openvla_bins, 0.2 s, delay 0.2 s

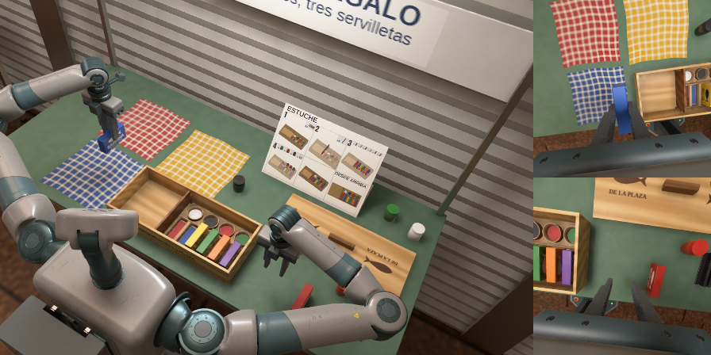R 26 282 1399, -9 64 77, 86 44 -26, 44. L -533 -151 1534, -8 64 77, 87 42 -26, 27. Base. Camera 1390, 8 -64 -77

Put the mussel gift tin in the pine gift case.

152 146 126 128 128 130 89 128 128 128 128 128 128 41 128 128 128
